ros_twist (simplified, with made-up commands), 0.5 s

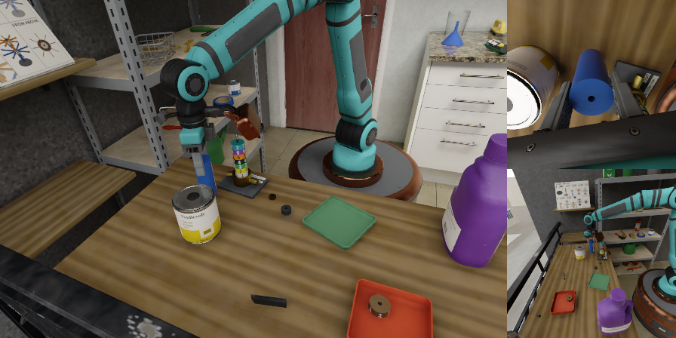R 685 -369 114, 0 0 -100, -96 -27 0, 44. Camera 1254 -1 542, -76 -31 -57, -31 95 -9

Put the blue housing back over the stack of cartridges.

twist: {linear: {x: -0.033, y: 0.029, z: 0.225}, angular: {x: 0.00, y: 0.00, z: 0.04}}
gripper: {position: 0.038}
